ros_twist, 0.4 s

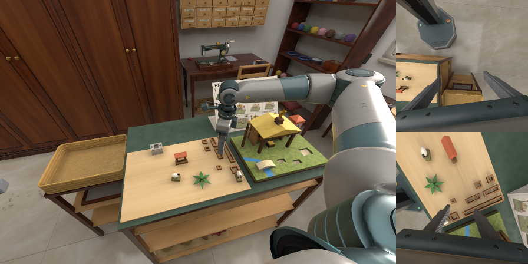R 517 -361 930, -1 -1 -100, 69 -72 0, 72. L 462 317 1150, 0 0 -100, 0 100 0, 128. Base. Head -27 41. Camera 130 -38 1447, 67 -34 -66, -45 -89 0

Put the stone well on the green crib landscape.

right_twist: {linear: {x: 0.152, y: 0.189, z: -0.004}, angular: {x: 0.01, y: 0.00, z: -0.70}}
right_gripper: {position: 0.072}
left_twist: {linear: {x: 0.000, y: 0.001, z: 0.000}, angular: {x: 0.00, y: 0.00, z: 0.00}}
left_gripper: {position: 0.128}
cmd_vel: {linear: {x: 0.000, y: 0.000}, angular: {z: 0.000}}
head: {pan: 0.00, tilt: 0.00}
